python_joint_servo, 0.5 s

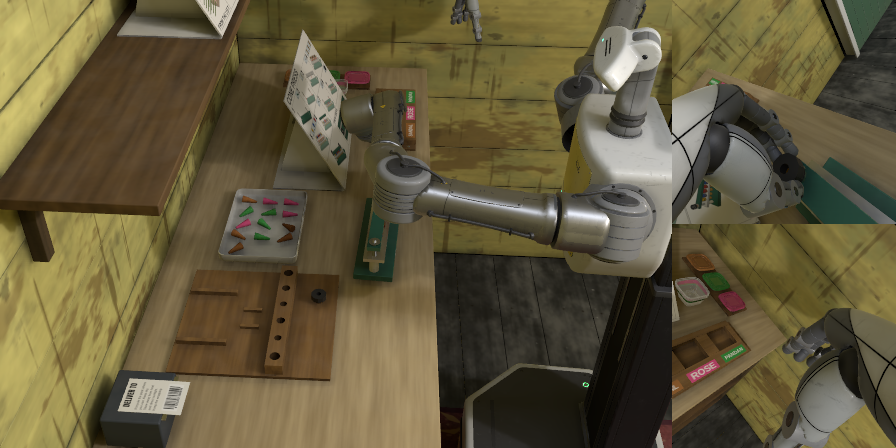R joints 71 134 -57 111 -93 86 -115, 347 -608 332, 0 0 -100, 42 -91 0, 104, tips 9 -10 133, 25 112 135, 7 113 135, -11 113 131. L joints 94 17 -75 86 114 -56 -35, 526 -223 121, 1 0 -100, 43 90 1, 24, tips 15 -30 134, 26 -69 135, 7 -72 135, -11 -46 60. Torso joints 640. Base. Camera 447 1370 1189, 10 -78 -61, -99 -12 0
right.servo_j([1.245, 2.333, -1.000, 1.944, -1.618, 1.497, -2.006])
right.gripper.move(0.104)
right.move_thumb(0.009, -0.010, 0.133)
right.move_index(0.025, 0.112, 0.135)
right.move_middle(0.007, 0.113, 0.135)
right.move_ring(-0.011, 0.113, 0.131)
left.servo_j([1.643, 0.297, -1.313, 1.498, 1.982, -0.979, -0.610])
left.gripper.move(0.024)
left.move_thumb(0.015, -0.030, 0.134)
left.move_index(0.026, -0.069, 0.135)
left.move_middle(0.007, -0.072, 0.135)
left.move_ring(-0.011, -0.046, 0.060)
torso.move(0.640)
base.move(0.000, 0.000, 0.000)

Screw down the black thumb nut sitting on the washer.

right.servo_j([1.245, 2.334, -1.007, 1.947, -1.620, 1.490, -2.003])
left.servo_j([1.628, 0.068, -1.145, 1.063, 2.124, -1.513, -1.322])
left.gripper.move(0.010)
left.move_thumb(0.015, -0.043, 0.130)
left.move_index(0.025, -0.064, 0.134)
left.move_middle(0.006, -0.065, 0.133)
torso.move(0.643)
